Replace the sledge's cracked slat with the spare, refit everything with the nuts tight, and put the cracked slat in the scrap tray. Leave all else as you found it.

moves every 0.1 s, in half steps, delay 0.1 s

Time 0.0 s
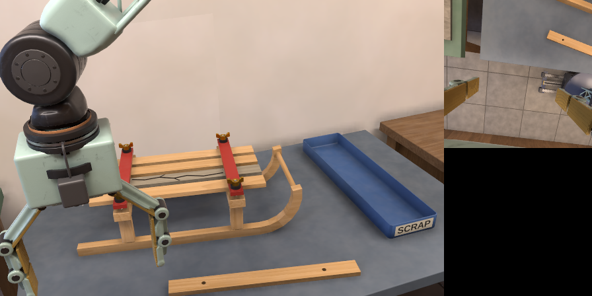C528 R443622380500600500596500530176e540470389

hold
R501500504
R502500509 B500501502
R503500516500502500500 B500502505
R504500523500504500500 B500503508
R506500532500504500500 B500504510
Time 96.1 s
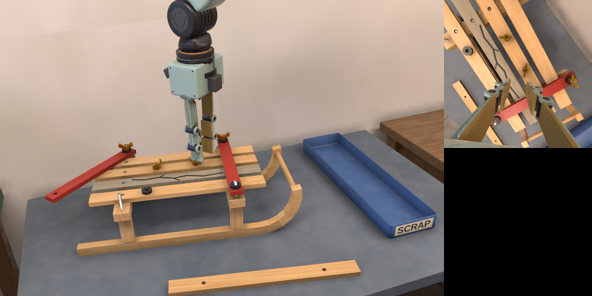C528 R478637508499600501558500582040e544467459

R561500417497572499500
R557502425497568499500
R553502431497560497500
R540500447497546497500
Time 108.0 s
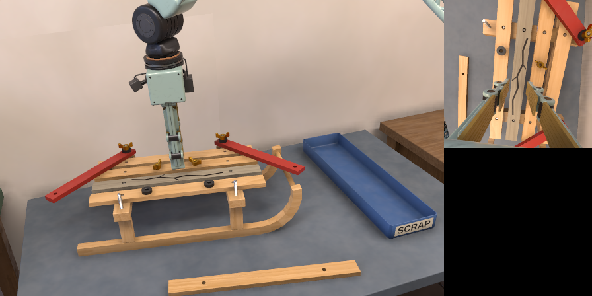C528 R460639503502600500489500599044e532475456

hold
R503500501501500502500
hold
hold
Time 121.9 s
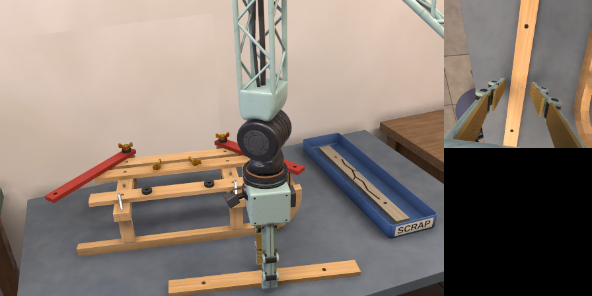C528 R512682445500600500491500600064e520480441

R500504500
hold
R500500500500500500460
R500500500500500500460
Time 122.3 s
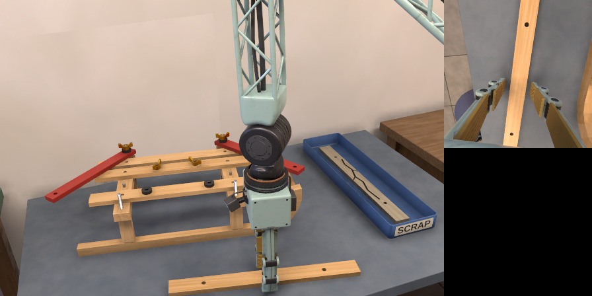C528 R512684445500600500491500600064e518481442

R500500500500500500460
hold
R500500500500500500460
R500500500500500500460
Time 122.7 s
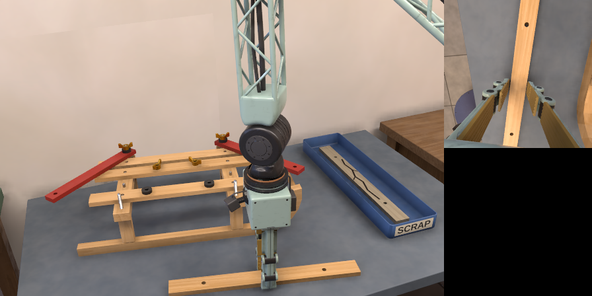C528 R512684445500600500491500600040e518481442

hold
hold
R500472500
R500442500
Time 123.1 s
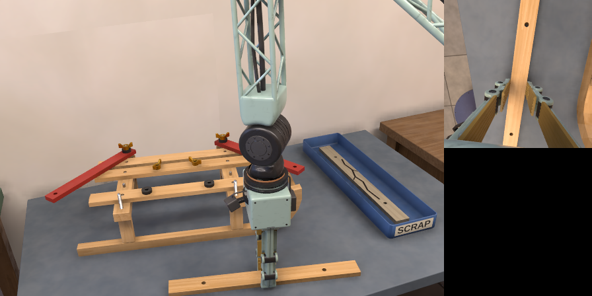C528 R512684445500600500491500600039e518481442

R502412499
R500400500
R500392500
R500390500
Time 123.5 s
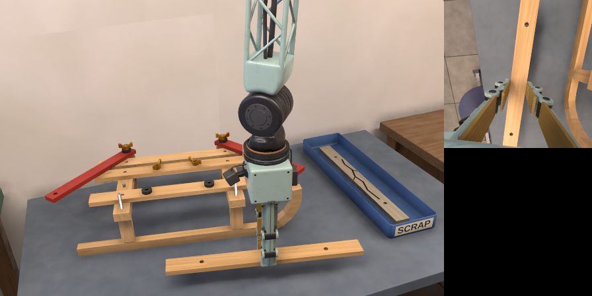C528 R513665445499600500491500600039e531467437

R500396500
R500398500
R497412503
R493426509
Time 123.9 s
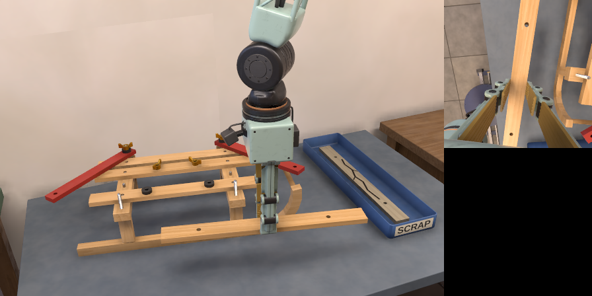C528 R513643445499600500491500600039e551450428

R482444520
R471456532
R457470546500498500500
R449482558
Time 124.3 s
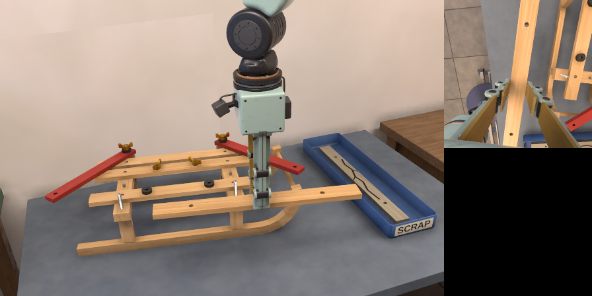C528 R508632449500600500491500600039e561444425

R439492570
R431498577
R428500580
R428500582503498503500
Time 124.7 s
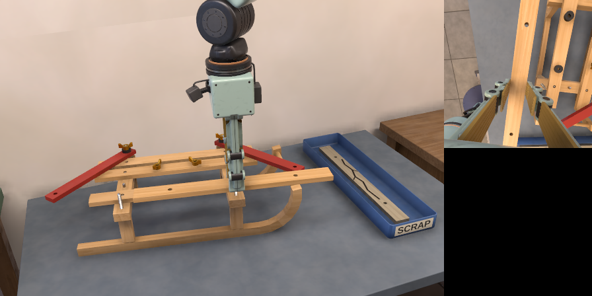C528 R495630464501600498490502600039e556449432

R428500582
R428502582
R428502580
R428500580
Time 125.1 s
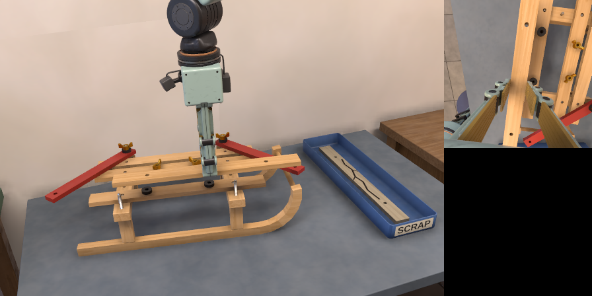C528 R480630481501600498490502599039e548456441

R428502580503498503500
R431504577
R442510567
R455518551
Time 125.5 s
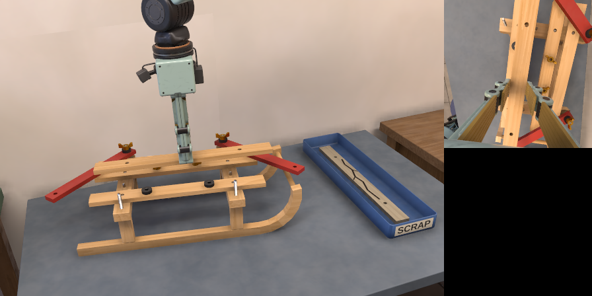C528 R466631497502600498489502599039e540466451

R471534532
R488548513
R498550501
R501544497
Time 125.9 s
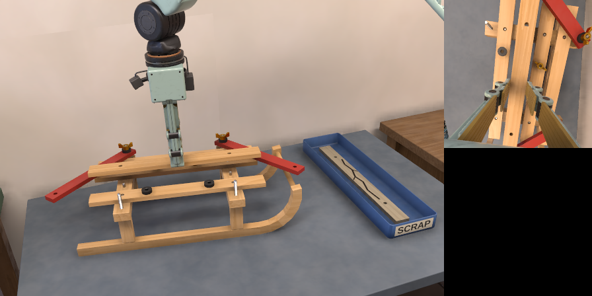C528 R461639503500600499489501599039e534474456

R501526497
hold
hold
hold
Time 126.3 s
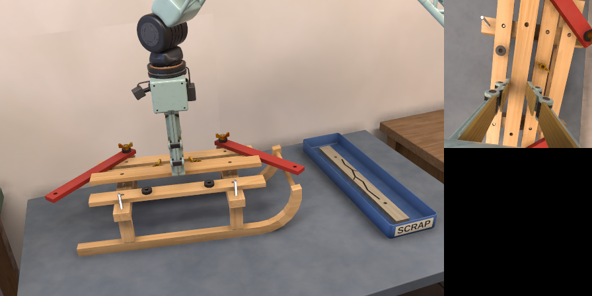C528 R461643503500600500489500599039e532476457

hold
R500508500
R500518500
R500522500
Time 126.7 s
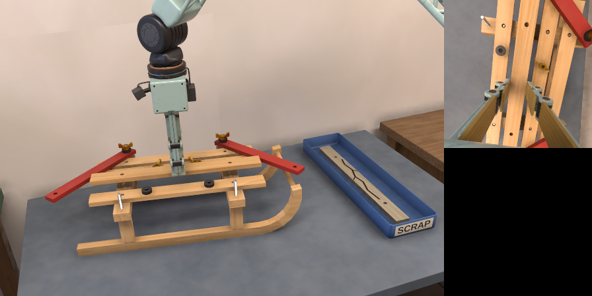C528 R461644503500600500489500599039e532476458

R500516500
R500512500
R500510500
R500510500
